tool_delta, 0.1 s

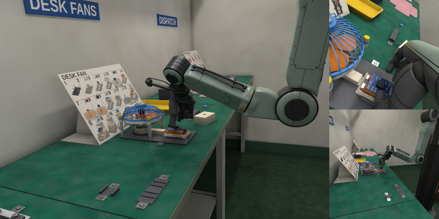R 28 304 929, -15 98 9, 38 -2 93, 28, tips 22 23 129, 22 89 131, 8 52 89, -14 48 79. Base. Camera 1156, -1 25 97, 100 6 0

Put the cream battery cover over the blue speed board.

R502500489500500500499t500501500i500500500m500500499r500500500 B500500500
